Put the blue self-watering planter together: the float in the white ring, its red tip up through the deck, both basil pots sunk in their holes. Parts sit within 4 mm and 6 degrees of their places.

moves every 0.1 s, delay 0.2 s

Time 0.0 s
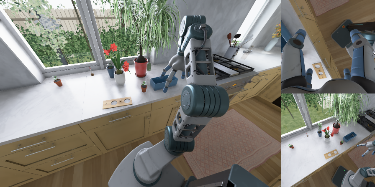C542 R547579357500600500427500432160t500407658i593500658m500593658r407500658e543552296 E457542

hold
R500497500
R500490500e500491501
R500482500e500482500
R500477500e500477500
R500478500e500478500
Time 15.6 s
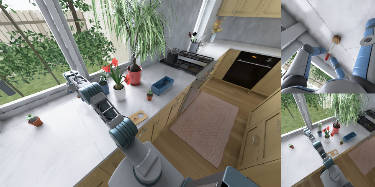C542 R348639413454580539436500424028t500477658i624500638m500524657r376500638e433584340 E457542

Rt500512500m500488500
Rt500503499m500498499
Rt500505498i498500502m500493497r501500501
Rt500502499i501500500m500498499r500500501
Rt500505499i498500502m500493498r501500501
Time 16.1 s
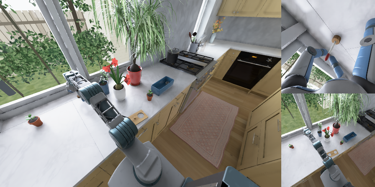C542 R348639413454580539436500424014t500484657i624500638m500517657r376500638e433584340 E457542

Rt500506498i494500505m500491497r505500504
Rt500507497m500490496r507500506
Ri493500505m500492496r507500505
Ri493500505r507500505
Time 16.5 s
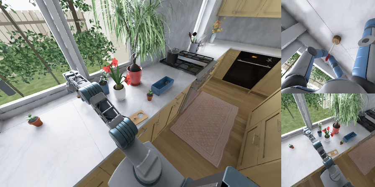C542 R348639413454580539436500424004t500488656i620500641m500511655r379500641e433584340 E457542

Ri493500505m500492496r507500505
Ri493500505r507500505
Ri493500505r507500505
R500498500i493500504r507500504
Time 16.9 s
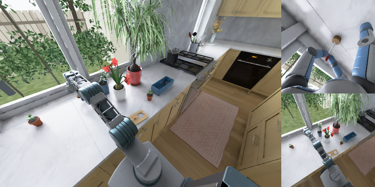C542 R348639413454580539436500424003t500489656i612500647m500511656r388500647e433584340 E457542

R502492498i493500504r507500504
R504486493i492500504r508500504
R512484481i493500504
R519486468r505500503
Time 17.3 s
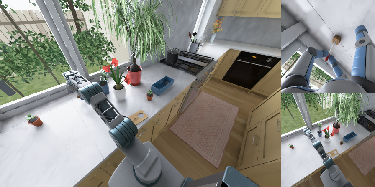C542 R349637412454580539436500424003t500489656i604500653m500511656r396500652e434582339 E457542

R525487459500499500500
R528490455
R529492454499499499500
R529493454
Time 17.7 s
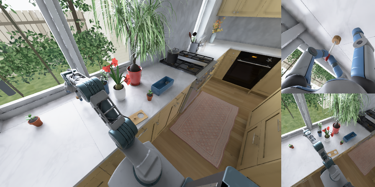C542 R357631398453579539436500423003t500489656i598500656m500511656r402500655e445564327 E457542

R529493454499499499500
R529494454
R528494453499499499500
R528494454499499498500
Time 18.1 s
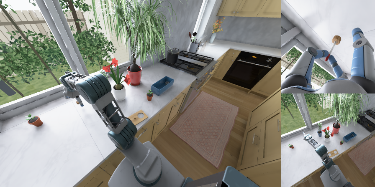C542 R369628379452579538437500422003t500489656i598500656m500511656r402500656e459555312 E457542

R528494454
R528494454500499499500
R526494457
R524494462499499499500
